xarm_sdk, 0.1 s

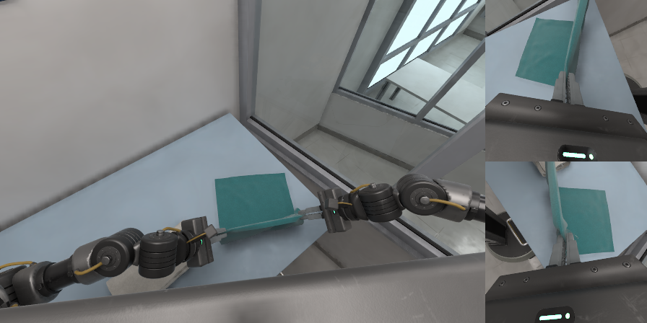R 340 -214 983, 20 65 -74, 93 11 35, 4. L 309 34 984, 35 -58 -74, -93 -11 -35, 4. Base. Head -6 56. Camera 121 -7 1623, 55 -6 -83, -10 -99 0
right.set_servo_cartesian([339.8, -213.6, 983.0, 154.5, -35.4, 112.1])
right.set_gripper_position(33)
left.set_servo_cartesian([309.4, 34.2, 983.9, -154.3, -35.2, -98.5])
left.set_gripper_position(31)
base.move(0.0, 0.0, 0.0)
head.move(-5.9, 56.1)

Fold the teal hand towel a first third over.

right.set_servo_cartesian([325.6, -215.0, 967.9, 157.5, -36.1, 110.4])
right.set_gripper_position(0)
left.set_servo_cartesian([294.9, 32.7, 967.8, -157.3, -35.8, -96.8])
left.set_gripper_position(24)
base.move(0.2, 0.0, 0.0)
